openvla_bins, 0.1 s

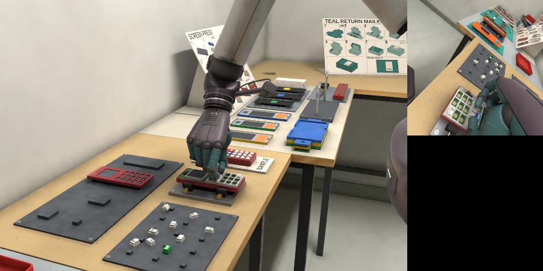R 28 85 878, 2 96 29, -33 29 -90, 8, tips 18 30 106, 18 62 108, 7 45 63, -10 43 56, -22 42 51. Base. Camera 385, 1 -95 -31

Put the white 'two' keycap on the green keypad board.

128 126 127 128 128 128 22 128 128 128 128 128 128 128 128 128 128 128 128 128 128 128 128 128 128
